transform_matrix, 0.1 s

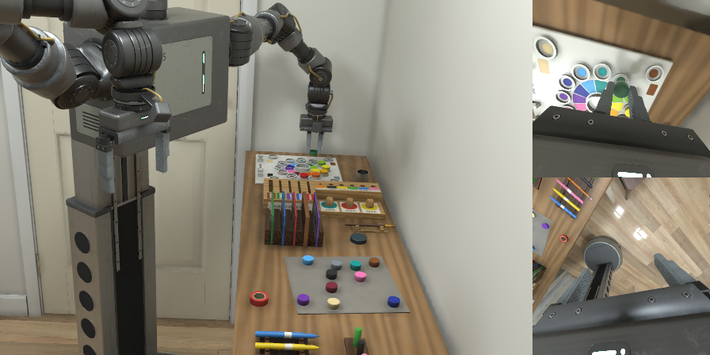R 360 -348 406, 0 0 -100, 0 -100 0, 110. L 33 784 58, 0 0 -100, 80 60 0, 26. Base. Camera 1106 -1029 833, -53 75 -39, 81 59 5
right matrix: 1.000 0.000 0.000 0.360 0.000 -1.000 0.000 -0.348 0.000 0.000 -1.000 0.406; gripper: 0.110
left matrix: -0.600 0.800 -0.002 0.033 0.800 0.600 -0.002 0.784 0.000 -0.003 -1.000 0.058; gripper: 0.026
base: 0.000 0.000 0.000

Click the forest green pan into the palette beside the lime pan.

right matrix: 1.000 0.000 0.000 0.361 0.000 -1.000 0.000 -0.349 0.000 0.000 -1.000 0.406
left matrix: -0.601 0.799 -0.005 0.033 0.799 0.601 -0.001 0.783 0.002 -0.004 -1.000 0.052; gripper: 0.000
